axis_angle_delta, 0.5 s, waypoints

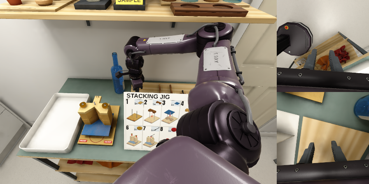R 460 -443 976, 2 -3 -100, 85 -53 3, 42. L 410 249 1031, 0 -1 -100, 100 0 0, 30. Base. Head -49 46. Camera 109 -62 1512, 45 -52 -72, -75 -66 0

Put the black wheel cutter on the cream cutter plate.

right position: -11.1 -11.0 -2.1; rotation: 0.01 0.04 1.00 35.3
left position: 0.0 -0.1 0.1
